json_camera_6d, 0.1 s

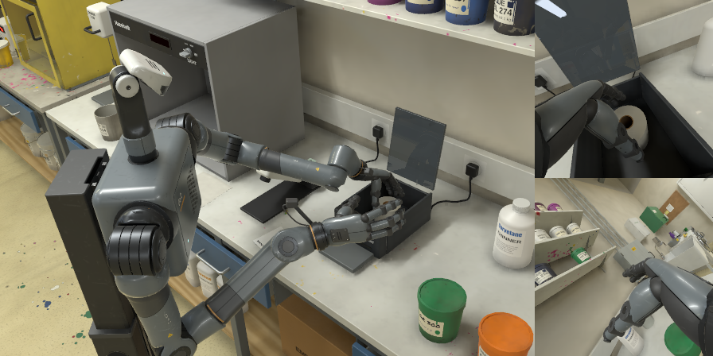R 244 59 1332, 69 -47 55, 67 13 -73, 96, tips 17 -13 122, 29 106 124, 6 107 125, -18 107 121. L 372 71 1833, 34 89 29, -73 45 -51, 96, tips 17 11 123, 29 -103 125, 6 -102 125, -18 -102 121. Camera 1234, -10 -82 -57
{"right": {"position": [0.244, 0.059, 1.332], "rotation": [-0.269, -0.876, -0.401, 0.668, 0.131, -0.733], "gripper": 0.096, "thumb": [0.017, -0.013, 0.122], "index": [0.029, 0.106, 0.124], "middle": [0.006, 0.107, 0.125], "ring": [-0.018, 0.107, 0.121]}, "left": {"position": [0.372, 0.071, 1.833], "rotation": [0.589, 0.037, -0.807, -0.732, 0.448, -0.513], "gripper": 0.096, "thumb": [0.017, 0.011, 0.123], "index": [0.029, -0.103, 0.125], "middle": [0.006, -0.102, 0.125], "ring": [-0.018, -0.102, 0.121]}}

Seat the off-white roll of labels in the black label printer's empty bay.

{"right": {"position": [0.244, 0.058, 1.332], "rotation": [-0.269, -0.875, -0.401, 0.668, 0.131, -0.733], "gripper": 0.096, "thumb": [0.017, -0.013, 0.122], "index": [0.029, 0.106, 0.124], "middle": [0.006, 0.107, 0.125], "ring": [-0.018, 0.107, 0.121]}, "left": {"position": [0.366, 0.033, 1.809], "rotation": [0.583, 0.020, -0.812, -0.732, 0.448, -0.514], "gripper": 0.095, "thumb": [0.017, 0.009, 0.123], "index": [0.029, -0.103, 0.125], "middle": [0.006, -0.102, 0.125], "ring": [-0.017, -0.102, 0.121]}}
